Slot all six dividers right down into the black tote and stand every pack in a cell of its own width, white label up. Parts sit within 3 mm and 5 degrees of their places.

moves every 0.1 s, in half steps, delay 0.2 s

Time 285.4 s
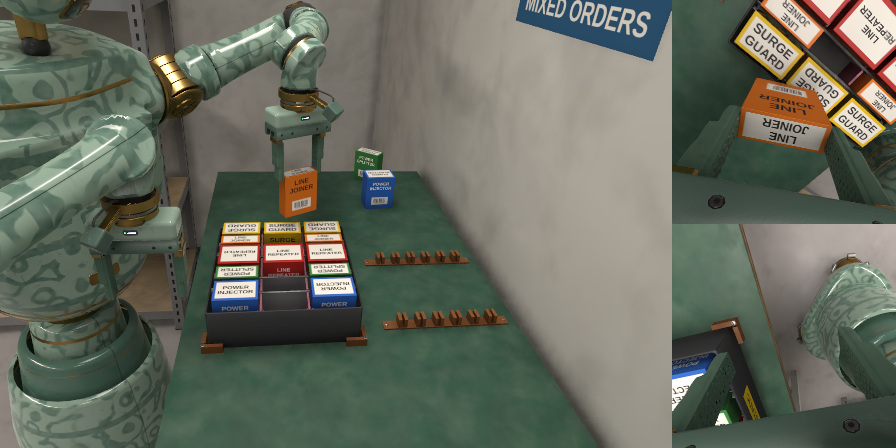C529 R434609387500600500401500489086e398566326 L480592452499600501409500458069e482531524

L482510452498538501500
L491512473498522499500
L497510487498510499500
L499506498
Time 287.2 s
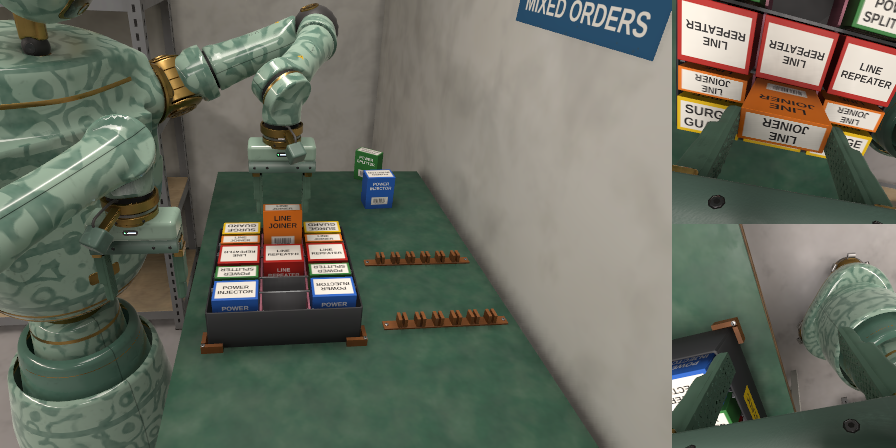C529 R434609387500600500401500489086e397566326 L476603440499600500401499488069e488533510

L500540500
L500546500
L499538502e504506493
L498524501e502500494
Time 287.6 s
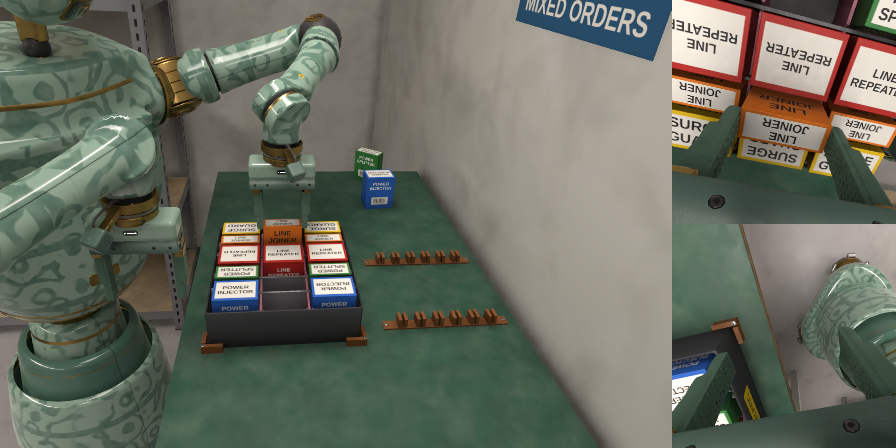C529 R434609387500600500401500489086e398566326 L476612440499600500401499488069e490538509

L498510499e501496498
hold
hold
hold
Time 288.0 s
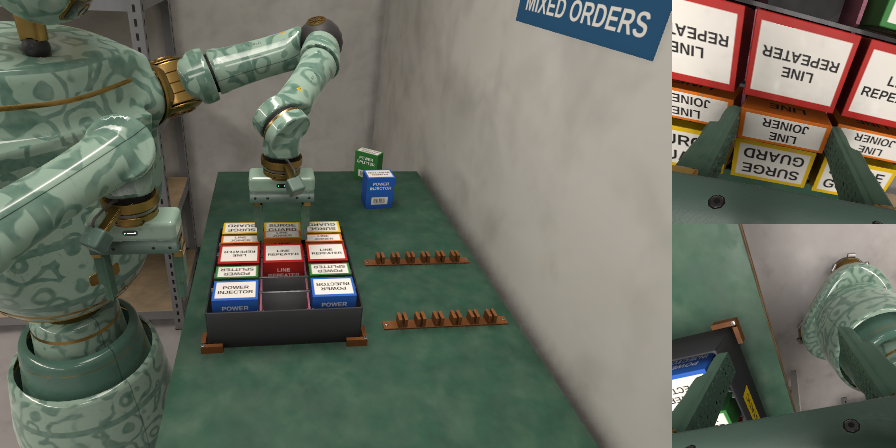C529 R434609387500600500401500489086e398566326 L476615440499600500401499488069e490538508

L498498501500500500517
hold
hold
L500500500
L500498500
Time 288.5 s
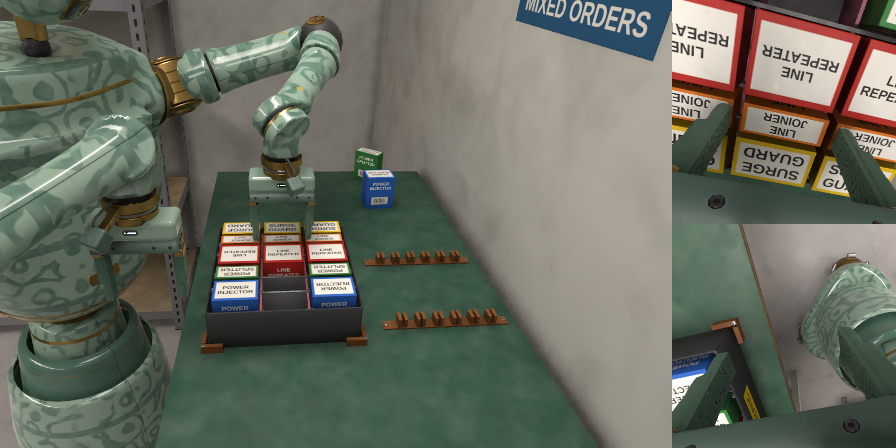C529 R434609387500600500401500489086e398566326 L476615440499600500401499488086e490538508

L500486500
L500472500
L498470501
L498474501
hold
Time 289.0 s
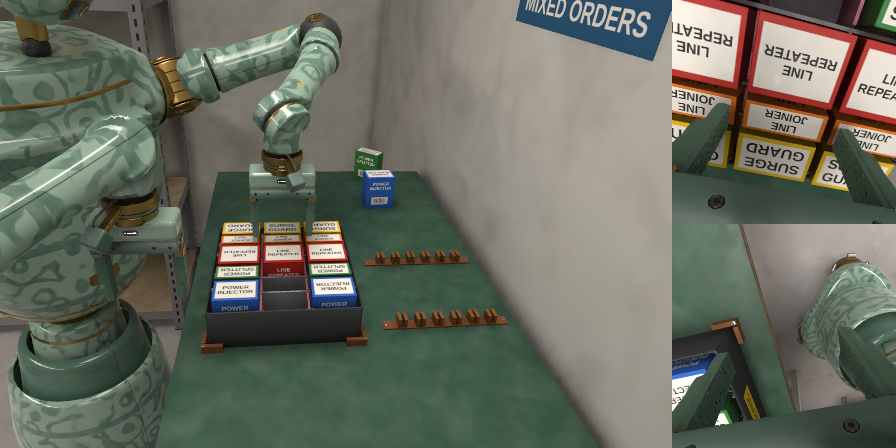C529 R434609387500600500401500489086e398566326 L476612440499600500401499488086e489535509

L500494500
hold
hold
B500500499
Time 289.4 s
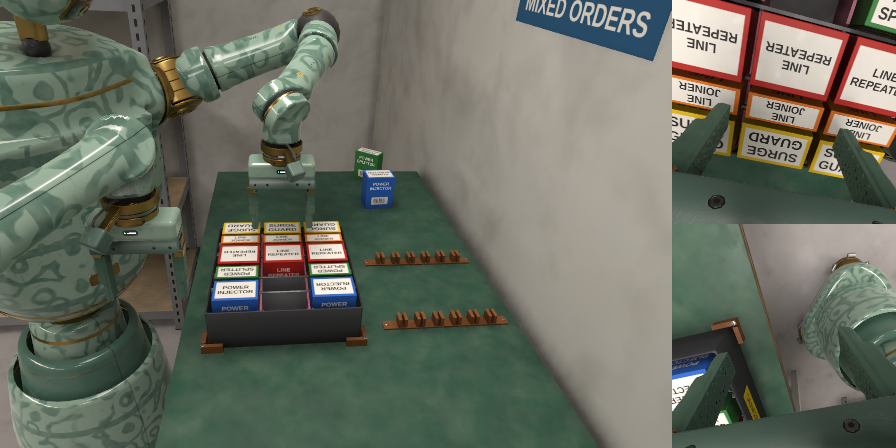C529 R434609387500600500401500489086e398566326 L476609440499600500401499488086e489534509

B503497489
B509492472
L499500496 B514487457
B515485451
B513487455
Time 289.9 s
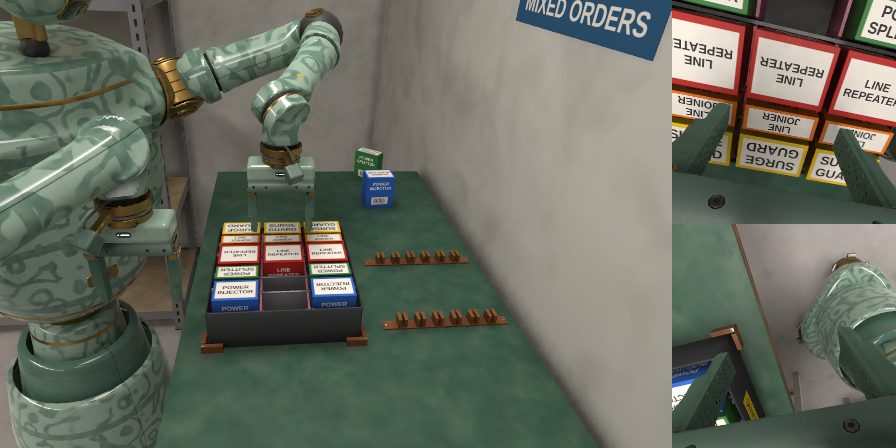C529 R431609381500600499400500495086e389566320 L476609432499600500400499494086e494534496

B509492470
hold
hold
hold
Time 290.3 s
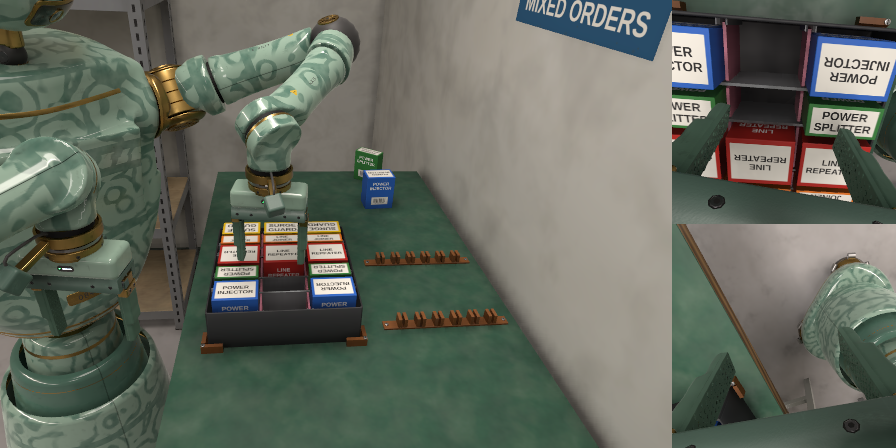C529 R424609366500600500400500506086e378566312 L474609412499600501400499505086e498534477

hold
hold
hold
hold
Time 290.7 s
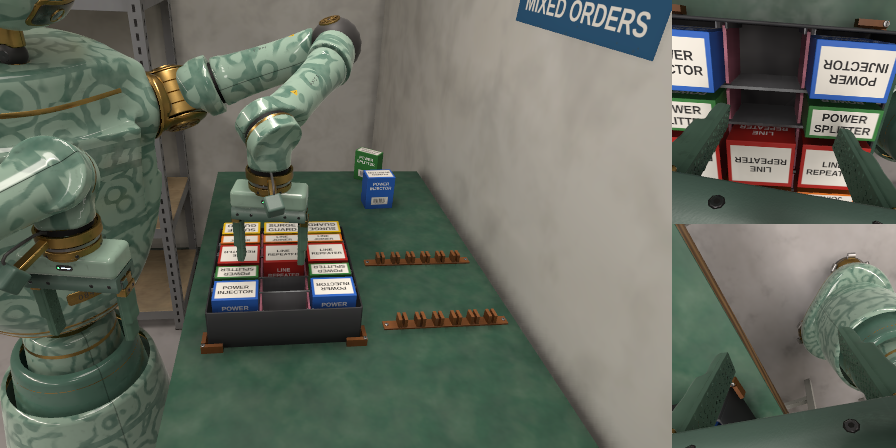C529 R424609367500600500400500506086e378566312 L474609412499600500400499505086e498534478

L507498519500506500500
L519500538500514500500
L533500569500524500500
L544498595500532500497e481552621
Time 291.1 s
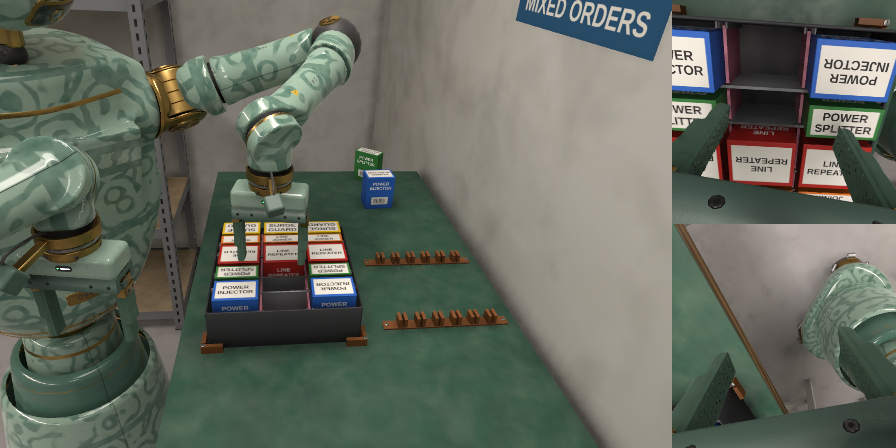C529 R424609366500600500400500506086e378566312 L475609415499600500400499508086e498536483

L549498609500536500500e466570630
L552500612502538499500
L552502612502540499500
L554500614502540501497
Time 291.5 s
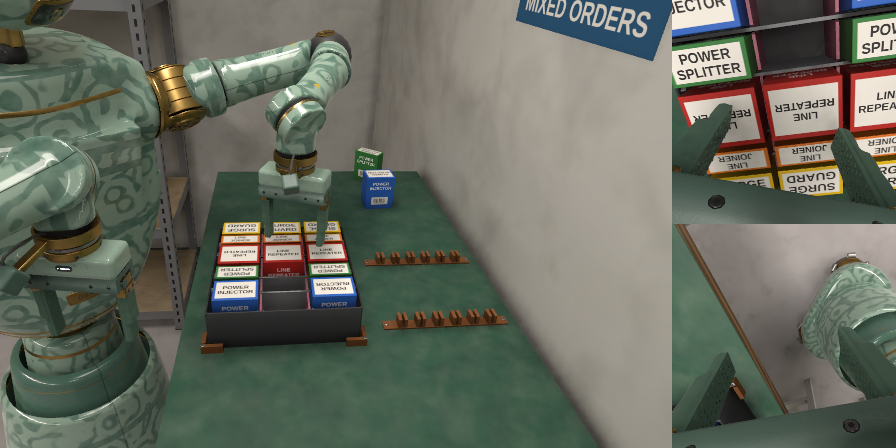C529 R424609367500600500400500506086e378567312 L485609435499600499405499531083e491550510

L553500616502540501500e430586582
L556500615502538499500e429578563
L556500615502538499500e433568548
L556500615502540499497
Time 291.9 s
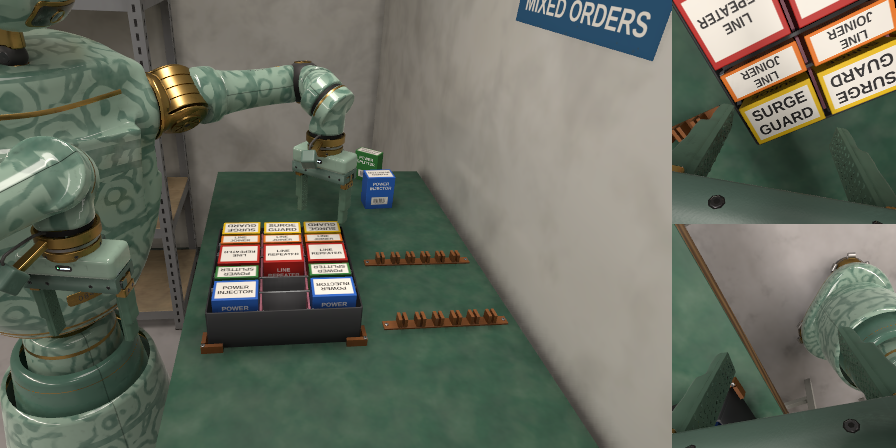C529 R424609367500600500400500506086e378566312 L497609458498600499418499558080e476569529

L554500614502540499500e449540526
L554500614502540499500e456514525
L555500617502540499500e463498523
L556500615502538499497e472494517
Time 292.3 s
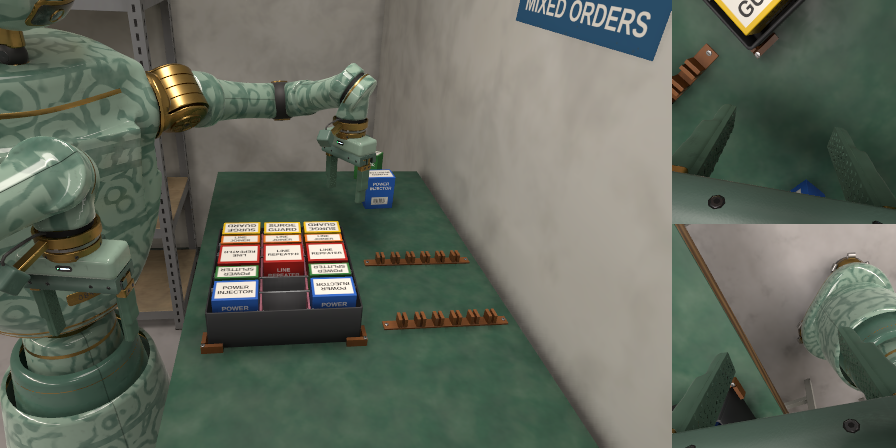C529 R424609367500600500400500506086e378566312 L509609482499600499439500579077e464578536

L556500615502538499500e486504506
L552500612501538498500e496506501
L547502600501534498500e500500500
L538504581502528499500e505500497
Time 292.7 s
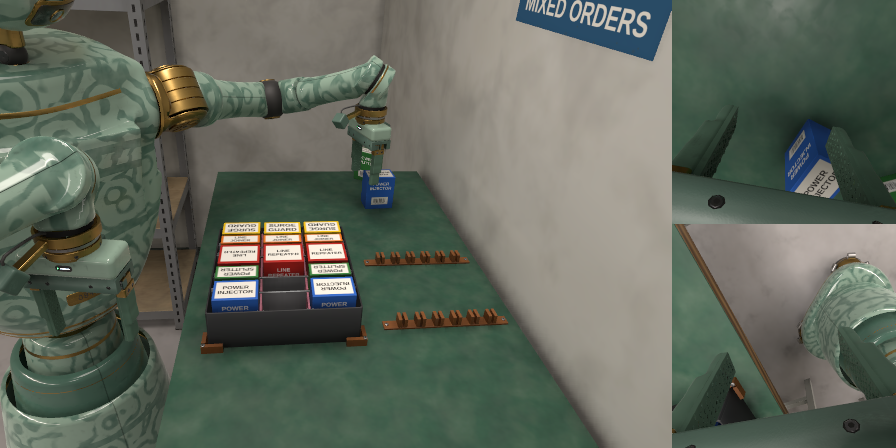C529 R424609367500600500400500506086e378566312 L521609506499600499464501593074e460578537

L526506555502520499500e507500496
L516508533502512499500e505506495
L508504517
hold
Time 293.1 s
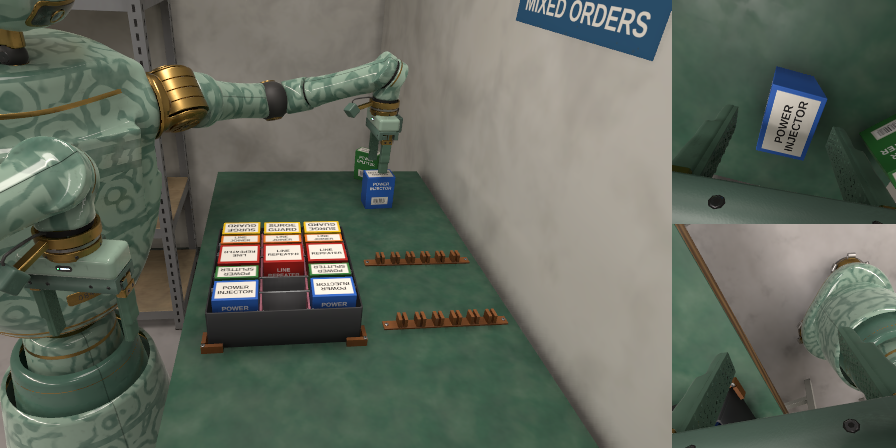C529 R424609367500600500400500506086e378566312 L528611521499600499481501598074e462578537

hold
hold
hold
L501508498
L501518498
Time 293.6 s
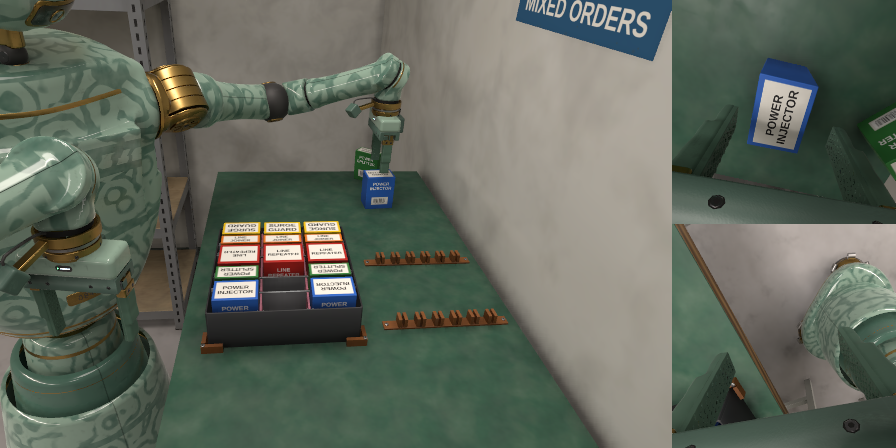C529 R424609367500600500400500506086e378566312 L529611523500600500483500598074e462579537

L501530498501500498500
L501534498499500498500
L501528498
L500518500
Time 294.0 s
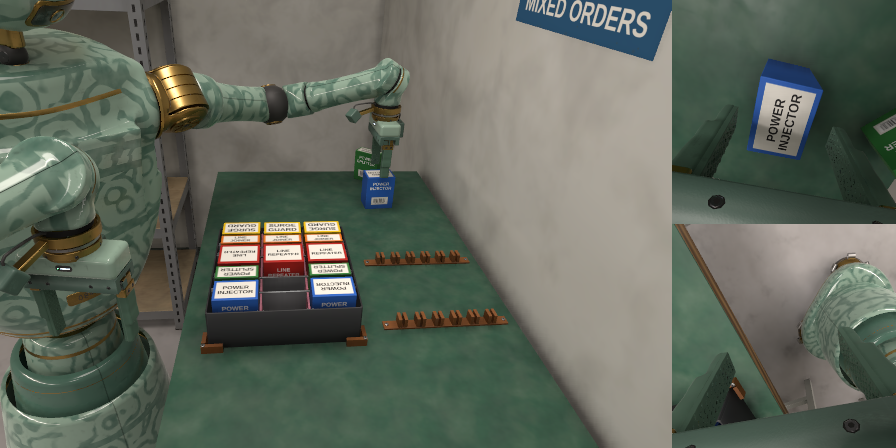C529 R424609367500600500400500506086e378566312 L529616522500600500483500598074e461582536

hold
hold
hold
L498500499500500500472
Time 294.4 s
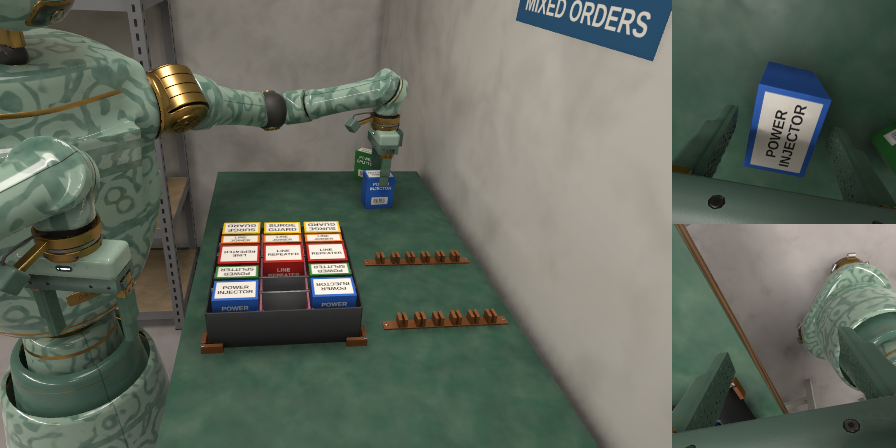C529 R424609367500600500400500506086e378566312 L529619522501600499483501598074e461584536

hold
hold
hold
L500488500
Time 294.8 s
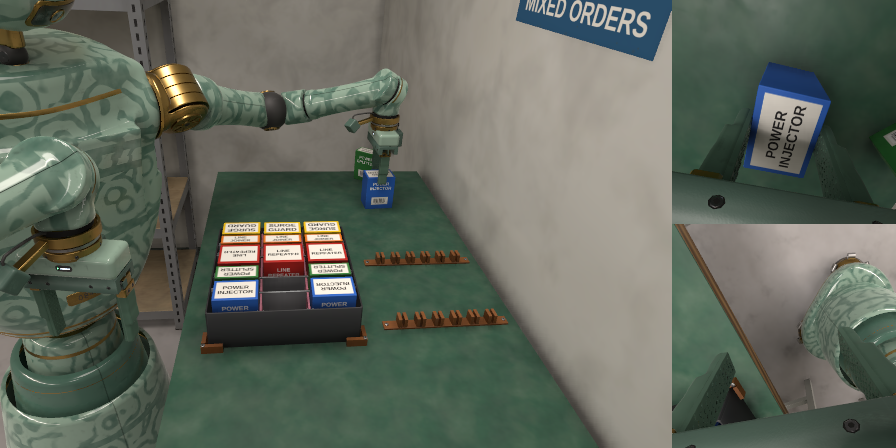C529 R424609367500600500400500506086e378566312 L529620522501600499483501598050e460584536

L500466500500500500495
L496436493
L489404478
L480394453
L469410423
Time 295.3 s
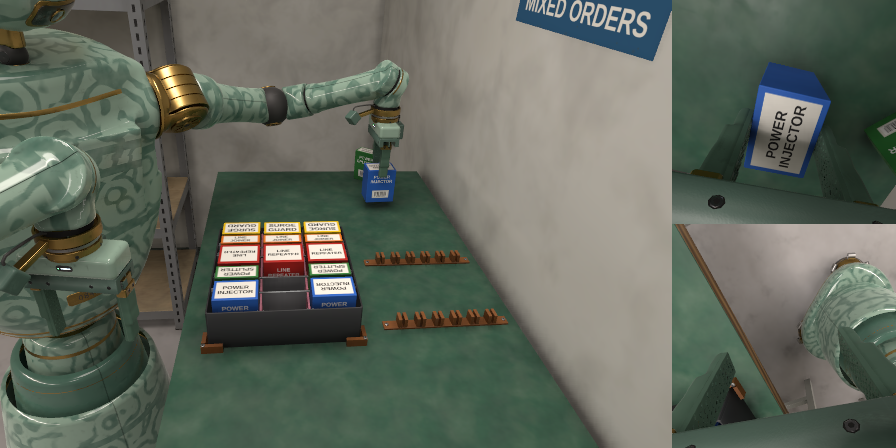C529 R424609367500600500400500506086e378566312 L529610521501600499482501598049e462576537

L460436398
L455464384499502502500
L451484377
L449496376499502502500e536490481
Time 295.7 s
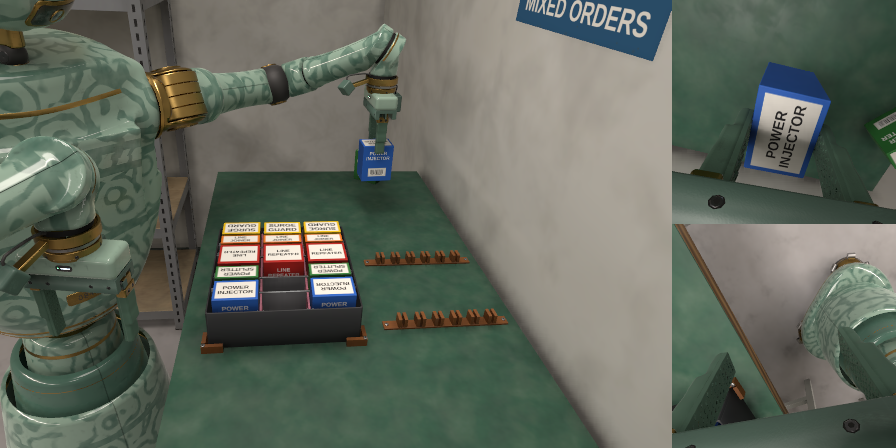C529 R424609367500600500400500506086e378566312 L522593503501600500483500599049e464566537

L448500374e545492473
L450498374498502499500e551488464
Re502502501 L449498376e559484452
L449498376498502501500
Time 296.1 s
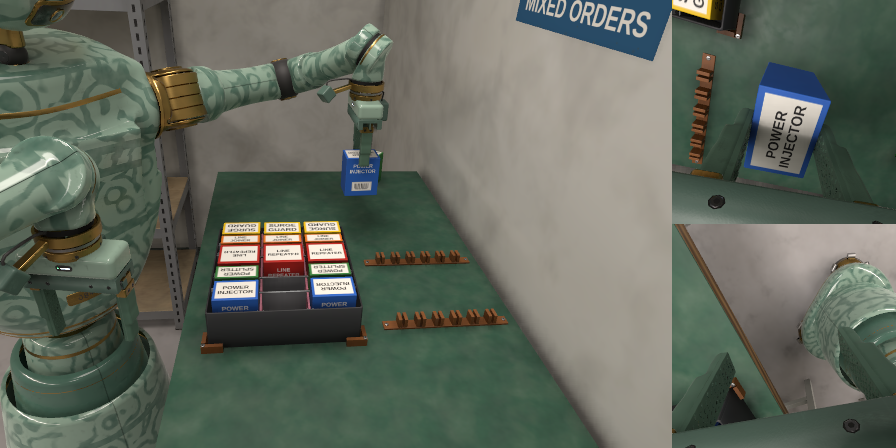C529 R424609367500600500400500506086e378566312 L511593477500600501484499599049e474563531

L451496377
L449498376499502502500e563446420
Re496496499 L448498372e560432409
L450500374498502499500
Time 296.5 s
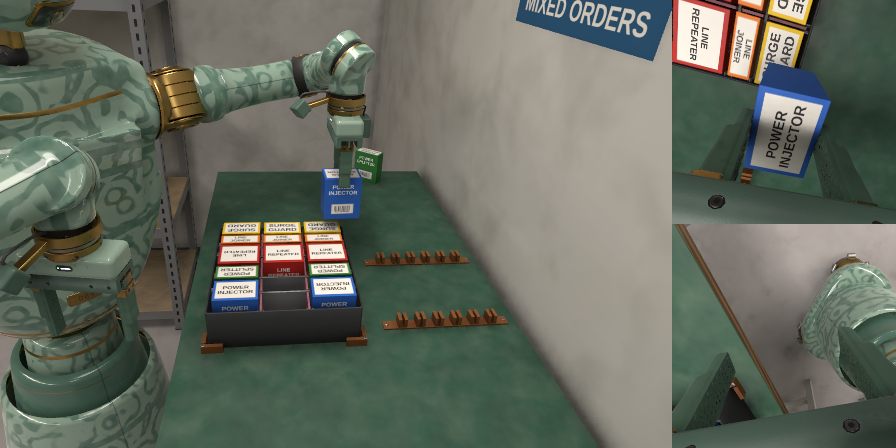C529 R424609367500600500400500506086e378566313 L500593451499600500485500599049e488555517

L452498375
L451500377498502499500
L451502385
L456504397
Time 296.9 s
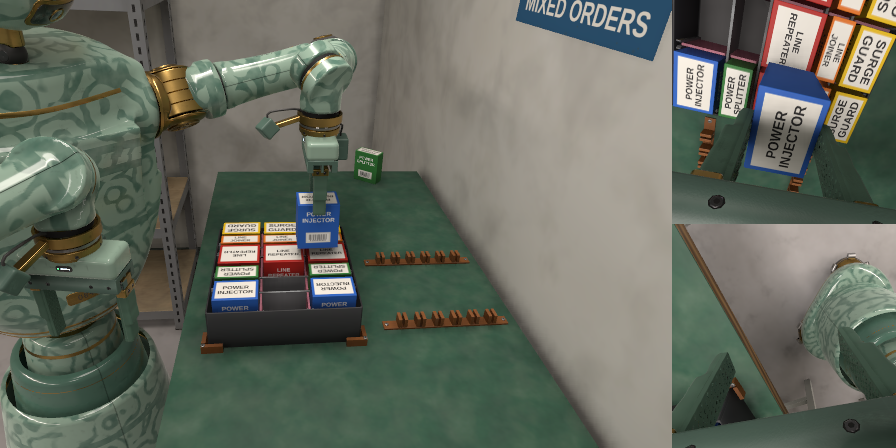C529 R424609367500600500400500506086e378566313 L490593424499600501487499599049e497541493

L468506421
L480510451498502501500
L490510475
L496508491498500499500
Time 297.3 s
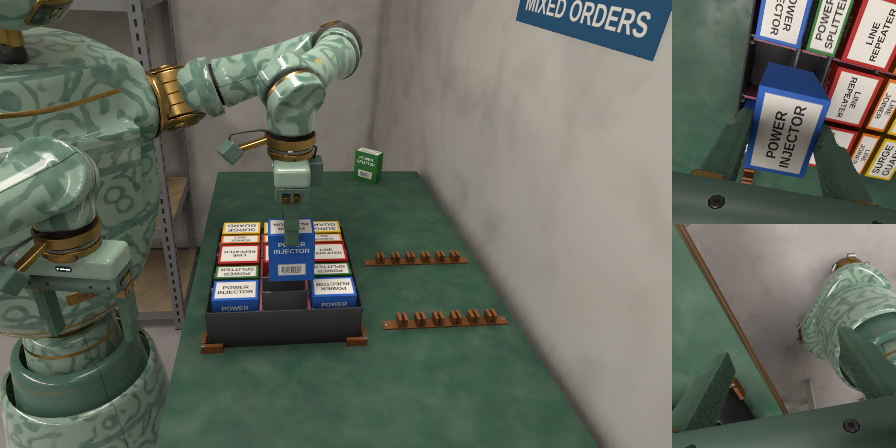C529 R424609366500600500400500506086e378566313 L481595405499600501488499599049e499536474

L499504498
hold
hold
hold
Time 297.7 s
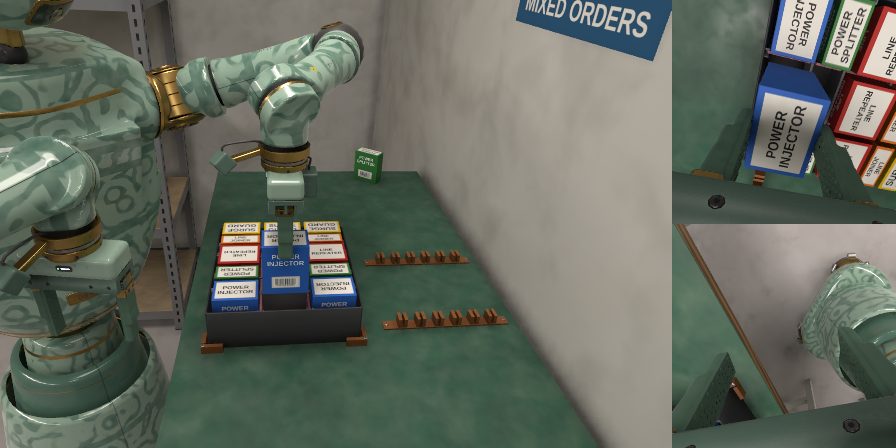C529 R424609367500600500400500506086e378566312 L481596403499600500488500599049e499536473

L499506502
L498516501
L498522501
L500524500e502504501
L500524500e500498500
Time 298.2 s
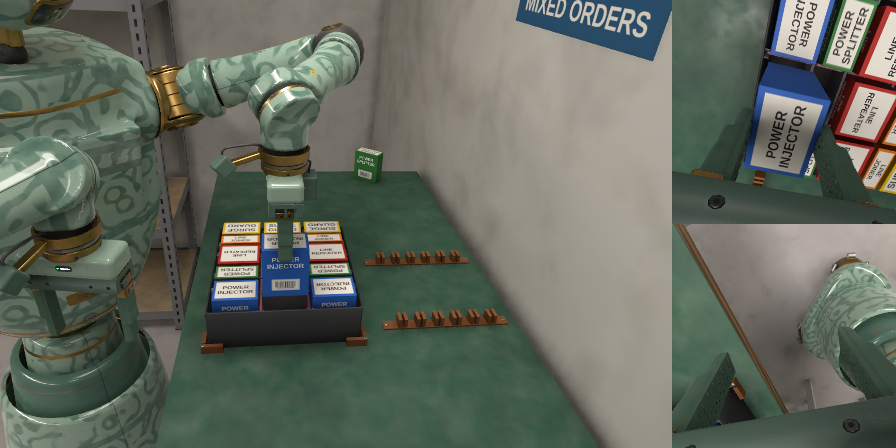C529 R424609367500600500400500506086e378566312 L481599403499600500488500599049e500537473

L500524500e501500498
L498524501
L498526501
L498534501e504510499
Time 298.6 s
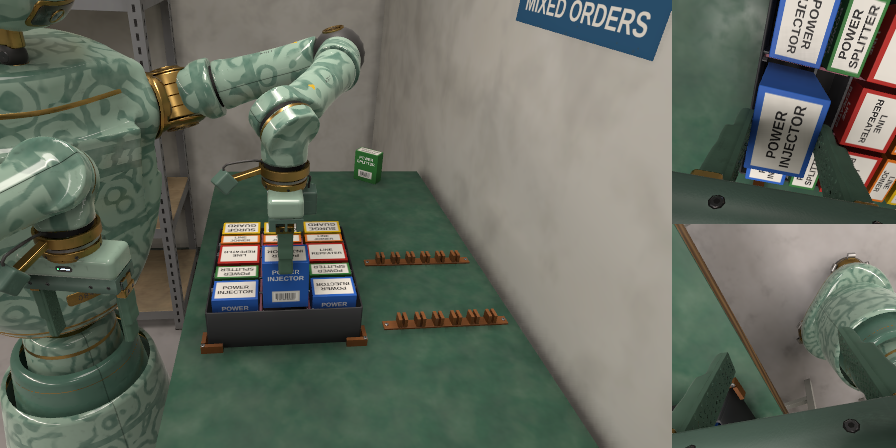C529 R424609367500600500400500506086e378566312 L481604403499600500488500599049e500538472

L500542500e504506495
L500546500e504510495
L500546500e503508490
L498534501e501504490
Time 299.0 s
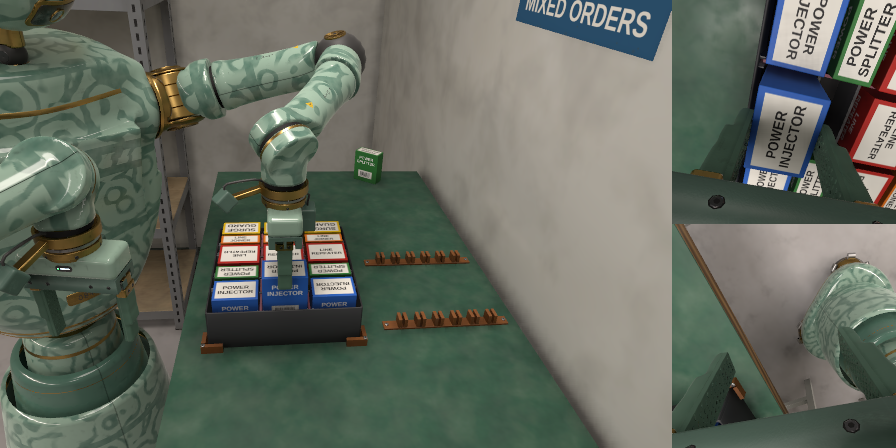C529 R424609367500600500400500506086e378566312 L481613403499600500488500599049e501540470

L499520502e501498498
L499508502e500498500
Le500498500
hold
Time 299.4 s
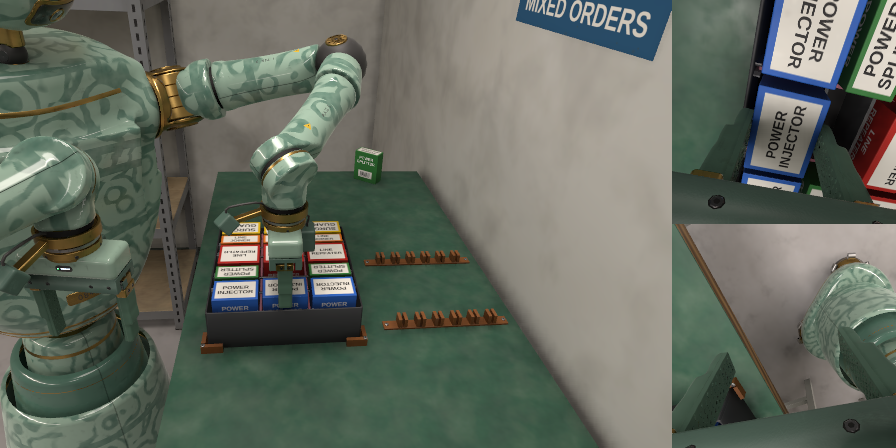C529 R424609367500600500400500506086e378566313 L480619403499600500488500599049e501541469

L498500499
L498500499500500500517
hold
hold
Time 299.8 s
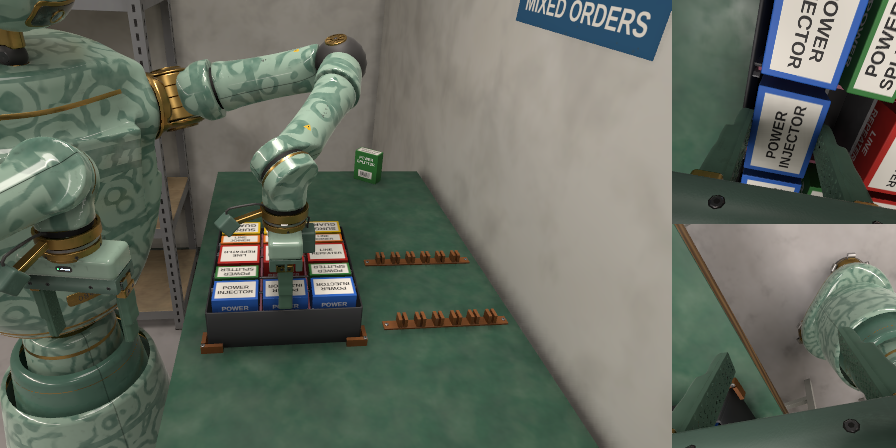C529 R424609367500600500400500506086e378566312 L480619403499600500488500599054e501541469

hold
L499496502
L499478502
L500460506
L509452536500494500500
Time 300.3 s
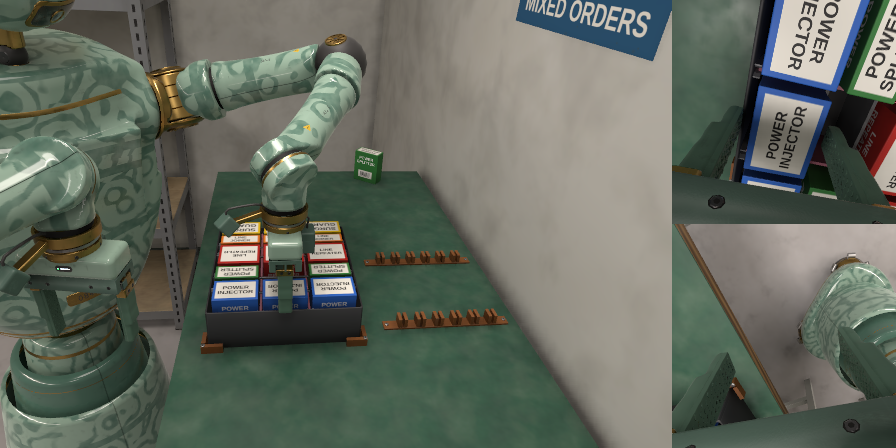C529 R424609367500600500400500506086e378566312 L480619403499600500488500599066e500540469

L520452572500488500504
L528470603500484500500e486514619
L531490621500480500503
L533500627502478501500
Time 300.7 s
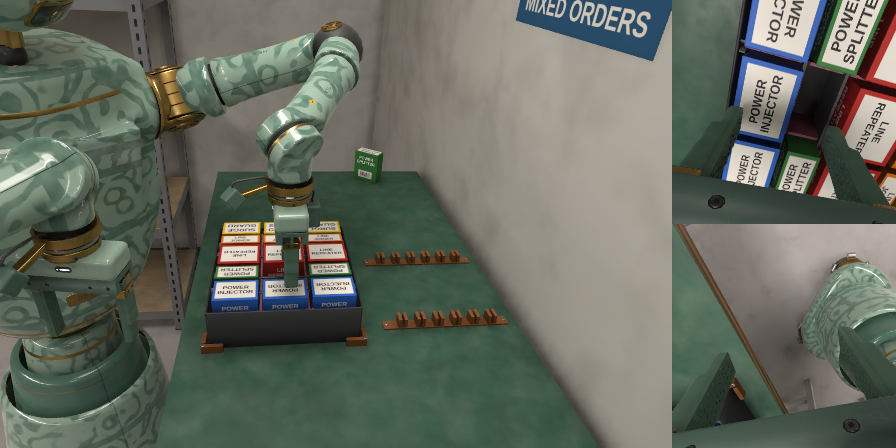C529 R424609367500600500400500506086e378566312 L484609413499600499482501598070e498538486

L533502627502478501500
L533500627502478501500
L533500629502480501505
L533502629502480501500e420616588
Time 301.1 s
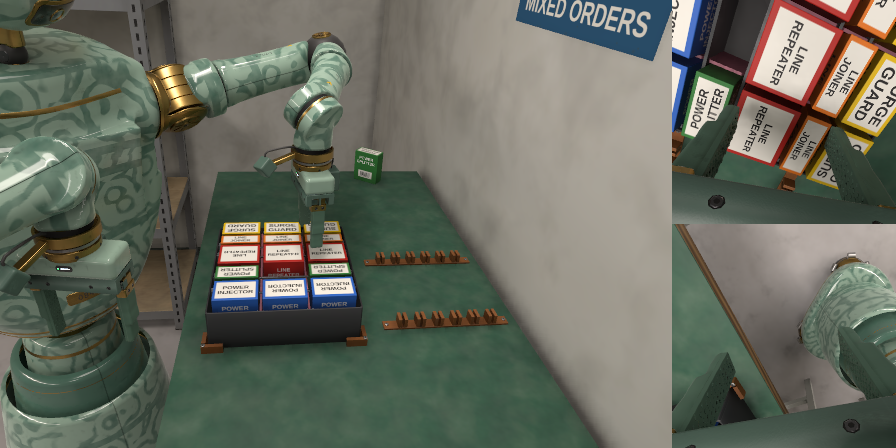C529 R424609367500600500400500506086e378566312 L491609440499600499467501594072e487553516

L533504627502478499500e415604568
L535502630504478499500e417578552
L535500628504480499504e421540547
L535502630504478501500e424514543
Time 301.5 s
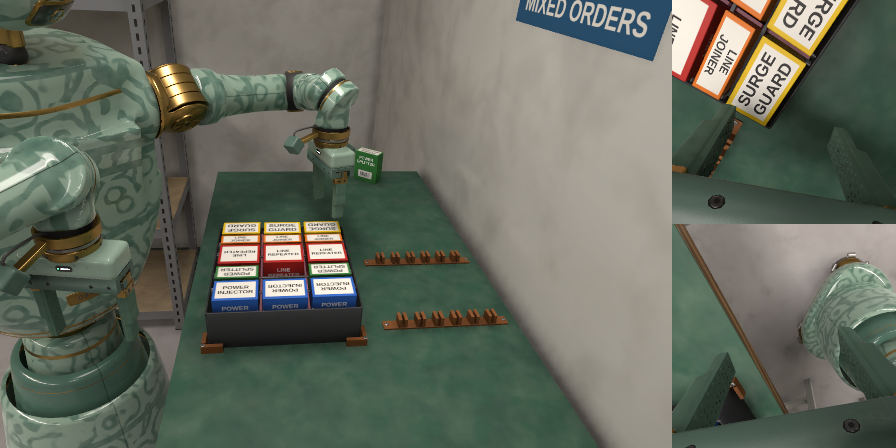C529 R424609367500600500400500506086e378566312 L499609466499600498453502588077e469576532

L534500632502478501500e433506533
L535500630502478499500e443504526
L534500632504478499505e455502519
L534500632504478499500e468502512
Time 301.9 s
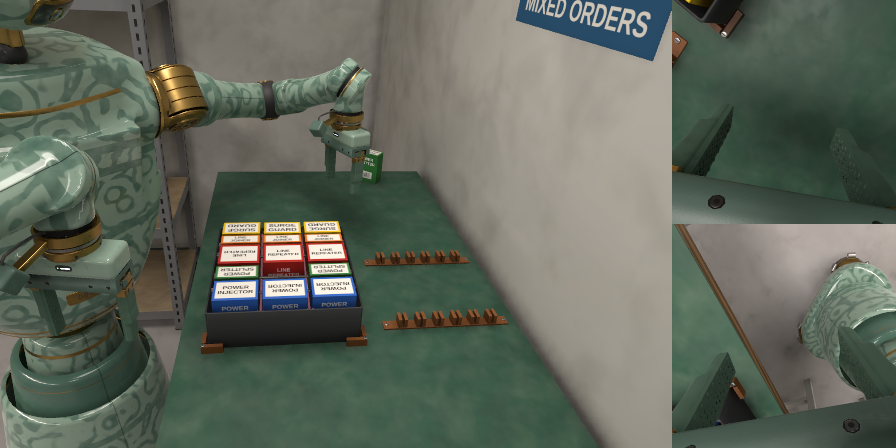C529 R424609367500600500400500506086e378566312 L506609493499600498440501580081e455579540

L534500632502478499500e479502507
L532500631502480501500
L533500629502480501504e506494500
L535500630502478499500e516494496
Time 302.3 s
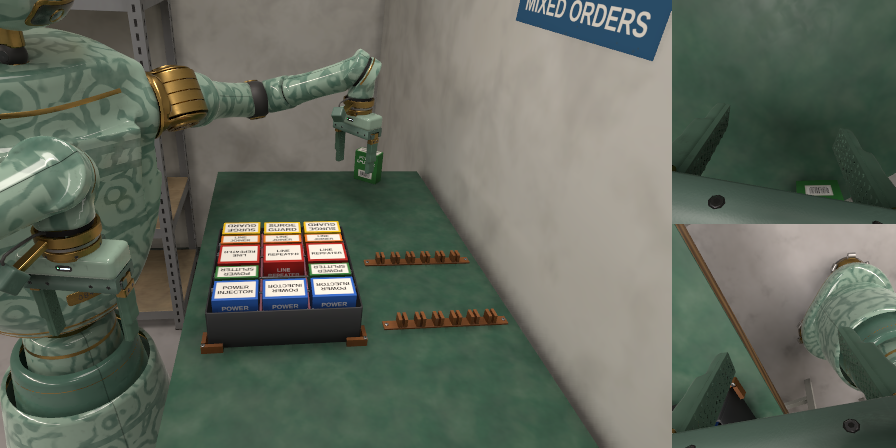C529 R424609367500600500400500506086e378566312 L514609521500600499428501569086e450579542

L533502627502478499500
L529506614502482499500e534492489
L524508594504484499500e534488489
L515508566504488499500e526496488
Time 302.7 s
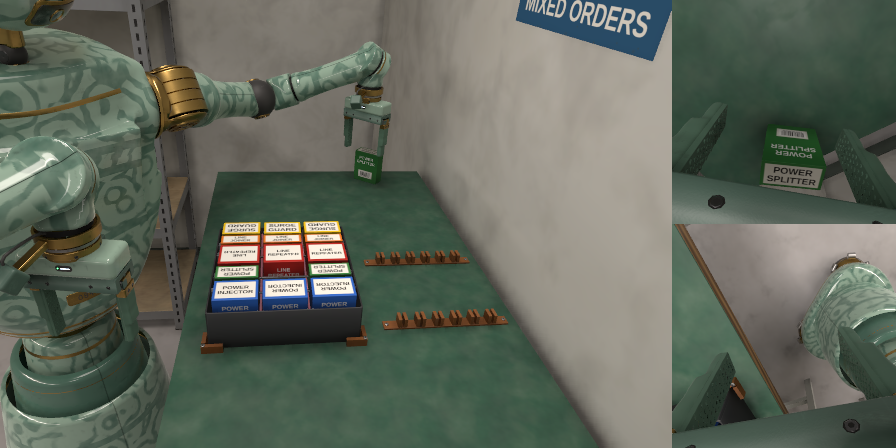C529 R424609367500600500400500506086e378566312 L522609547500600498418501558090e455578540

L510510538
L505506518502498499500
hold
hold
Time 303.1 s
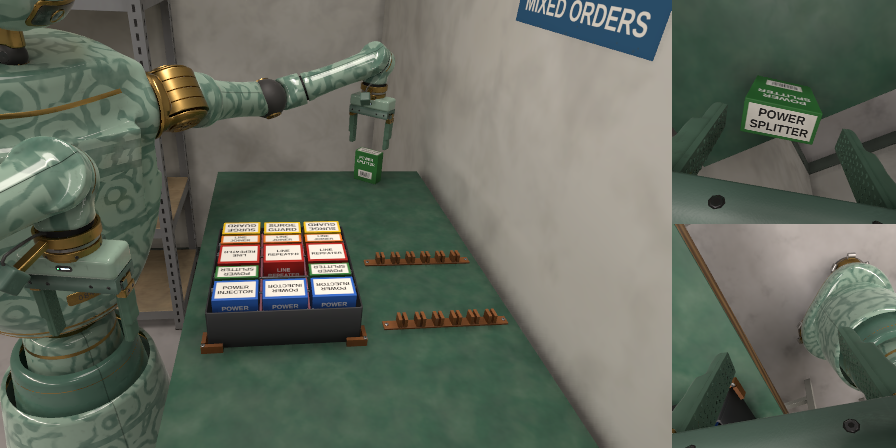C529 R424609367500600500400500506086e378566312 L526611560500600499415500552090e460577538

hold
L500514500
L502528499
L502530499
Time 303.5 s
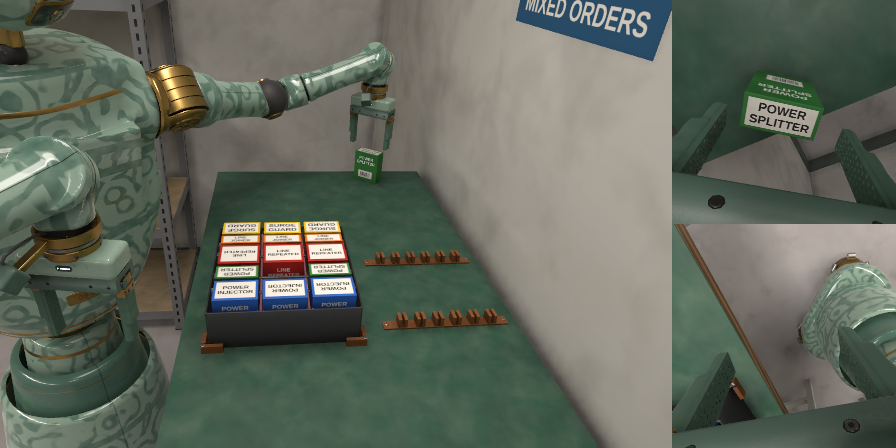C529 R424609367500600500400500506086e378566312 L526612560500600500414500552090e460578538

L502524501
L500514500501500498500
hold
hold
